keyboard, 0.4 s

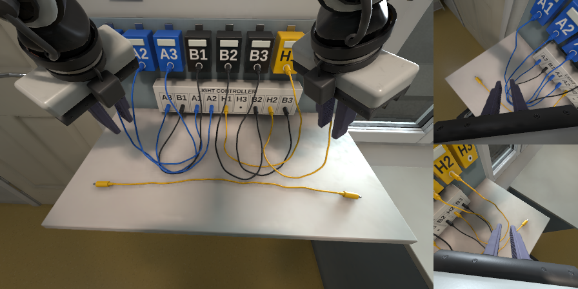R 214 229 265, 41 88 25, 44 5 -90, 22. L -194 240 291, -18 90 41, 56 -24 79, 22. Base. Camera 406, 0 73 69, 100 0 0

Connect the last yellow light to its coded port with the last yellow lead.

R> d47 f51 s30 k1 e17 l1 L> a49 f35 s37 k4 q15 j5
